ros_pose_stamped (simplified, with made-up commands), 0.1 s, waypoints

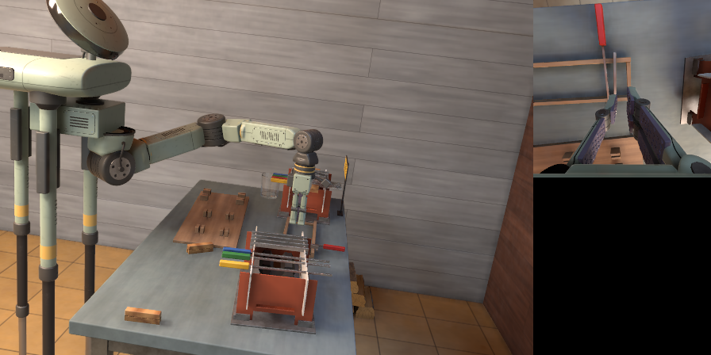R 800 80 117, 0 0 -100, -7 -100 0, 15. Base. Camera 815 -1494 659, -8 96 -26, 99 11 11
pose: {position: {x: 0.7996, y: 0.0805, z: 0.1166}, orientation: {x: 0.999, y: -0.035, z: 0.000, w: 0.002}}
gripper: {position: 0.0150}
base: {forward: 0.0000, left: 0.0000, turn_left: 0.000}

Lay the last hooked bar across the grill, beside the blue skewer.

pose: {position: {x: 0.8017, y: 0.0920, z: 0.0981}, orientation: {x: 1.000, y: -0.008, z: -0.001, w: 0.001}}
base: {forward: 0.0000, left: 0.0000, turn_left: 0.001}
